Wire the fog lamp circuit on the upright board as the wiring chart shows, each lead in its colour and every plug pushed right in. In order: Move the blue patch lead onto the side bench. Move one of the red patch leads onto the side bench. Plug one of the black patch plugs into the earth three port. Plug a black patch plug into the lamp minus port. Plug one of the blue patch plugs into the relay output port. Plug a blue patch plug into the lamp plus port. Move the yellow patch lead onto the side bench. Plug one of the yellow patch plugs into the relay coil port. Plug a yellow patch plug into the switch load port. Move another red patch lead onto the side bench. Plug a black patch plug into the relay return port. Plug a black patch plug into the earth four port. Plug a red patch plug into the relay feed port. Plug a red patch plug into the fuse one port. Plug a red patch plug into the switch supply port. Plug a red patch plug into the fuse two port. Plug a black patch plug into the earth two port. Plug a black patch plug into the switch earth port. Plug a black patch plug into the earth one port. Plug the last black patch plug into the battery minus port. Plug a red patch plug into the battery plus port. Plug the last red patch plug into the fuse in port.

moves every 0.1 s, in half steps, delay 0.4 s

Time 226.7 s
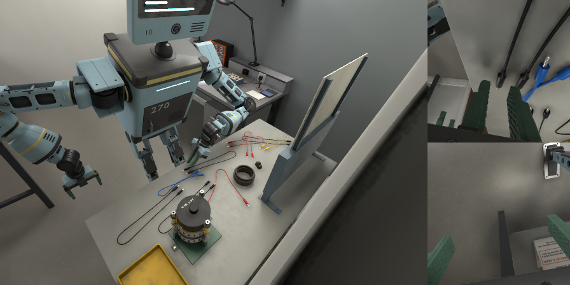C541 R369713388500600501572500569110e335589380 L490693425453583470554500416022e565645501

L486500484501496502500
L496518493
L499518498
hold
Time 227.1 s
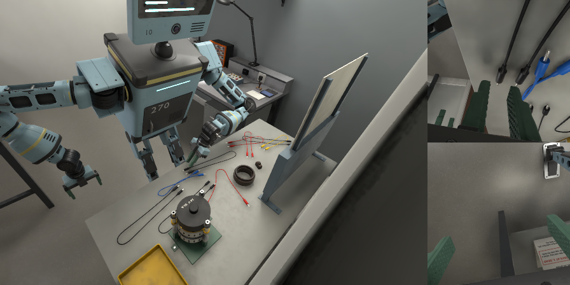C541 R369713388500600501572500569110e335589380 L489692424454583469555500416022e565645500

hold
hold
L497508503498500501496
L497516503
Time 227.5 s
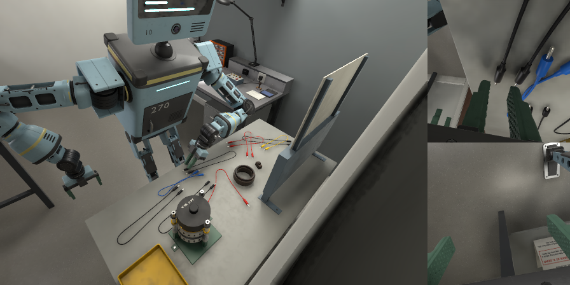C541 R369713388500600501572500569110e335589380 L487694422454583469556500417022e563647498

L499522503499502498500
L500522500
L500516500500500500500
L500506500500500500509
